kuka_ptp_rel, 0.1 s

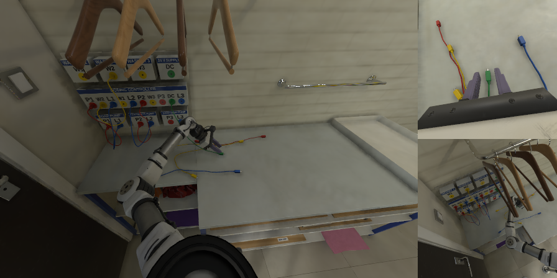R joints -44 67 76 84 -107 -81 66, 788 -124 53, -13 -70 -70, -98 19 -1, 32. Torso joints 571. Base. Camera 253 -9 610, 74 -8 -67, -11 -99 0

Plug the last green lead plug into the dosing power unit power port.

PTP_REL {A1 0.57, A2 -0.37, A3 0.22, A4 -1.04, A5 0.33, A6 -0.33, A7 1.32}
